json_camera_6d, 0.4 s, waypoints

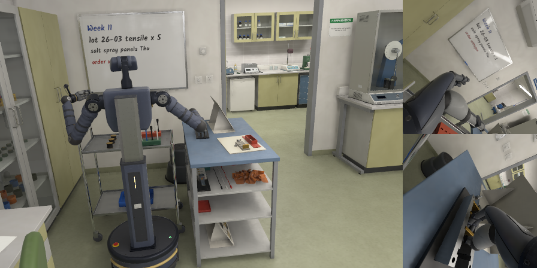R 5 -39 2596, 45 84 30, 0 -34 94, 12, tips 16 31 125, 25 57 126, 7 59 125, -10 43 56, -22 42 51. L -879 -335 2386, 86 -27 44, 50 21 -84, 96, tips 15 12 123, 21 -106 124, 4 -106 125, -13 -107 122, -28 -104 102. Base. Camera 1661, -4 -95 -31
{"right": {"position": [0.005, -0.039, 2.596], "rotation": [-0.893, 0.423, 0.156, 0.005, -0.337, 0.942], "gripper": 0.012, "thumb": [0.016, 0.031, 0.125], "index": [0.025, 0.057, 0.126], "middle": [0.007, 0.059, 0.125], "ring": [-0.010, 0.043, 0.056], "little": [-0.022, 0.042, 0.051]}, "left": {"position": [-0.879, -0.335, 2.386], "rotation": [-0.134, -0.942, -0.308, 0.496, 0.206, -0.844], "gripper": 0.096, "thumb": [0.015, 0.012, 0.123], "index": [0.021, -0.106, 0.124], "middle": [0.004, -0.106, 0.125], "ring": [-0.013, -0.107, 0.122], "little": [-0.028, -0.104, 0.102]}, "base": [0.000, 0.000, 0.000]}

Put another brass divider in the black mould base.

{"right": {"position": [0.004, -0.041, 2.596], "rotation": [-0.893, 0.426, 0.148, -0.004, -0.336, 0.942], "gripper": 0.031, "thumb": [0.016, 0.025, 0.124], "index": [0.023, 0.075, 0.124], "middle": [0.007, 0.068, 0.125], "ring": [-0.010, 0.041, 0.061], "little": [-0.022, 0.040, 0.056]}, "left": {"position": [-0.879, -0.335, 2.386], "rotation": [-0.134, -0.942, -0.308, 0.496, 0.206, -0.844], "gripper": 0.096, "thumb": [0.015, 0.012, 0.123], "index": [0.021, -0.106, 0.124], "middle": [0.004, -0.106, 0.125], "ring": [-0.013, -0.107, 0.122], "little": [-0.028, -0.104, 0.102]}, "base": [0.000, 0.000, 0.000]}
